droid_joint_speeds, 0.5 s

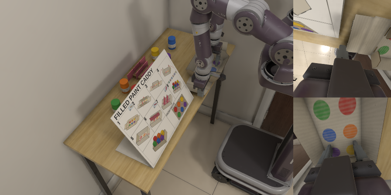R joints -13 48 41 80 34 11 -115, 409 -82 15, -1 11 -99, 100 7 0, 67. L joints -4 64 2 123 0 -10 7, 351 170 31, 0 0 -100, 6 -100 0, 0. Torso joints 782. Base. Camera 59 952 969, 41 -51 -75, -84 -53 -10

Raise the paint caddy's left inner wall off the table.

[0.00, 0.00, 0.00, 0.00, 0.00, 0.00, 0.00, 0.28, -0.07, 0.06, 0.02, -0.07, 0.01, -0.01, 0.06, 1.00, 0.000, 0.000, 0.000, 0.000]
